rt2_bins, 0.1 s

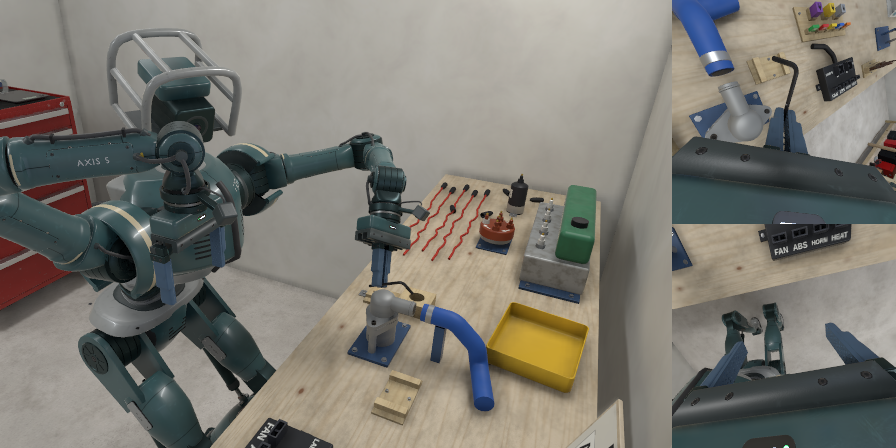R 270 -265 1060, 0 0 -100, 0 -100 0, 110. L 480 22 950, 19 -62 -76, -55 -71 44, 4. Base. Camera 735 -789 1480, -36 83 -43, 91 41 3

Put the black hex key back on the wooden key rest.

0 128 128 128 128 128 128 0 135 118 126 144 113 115 254 128 128 128
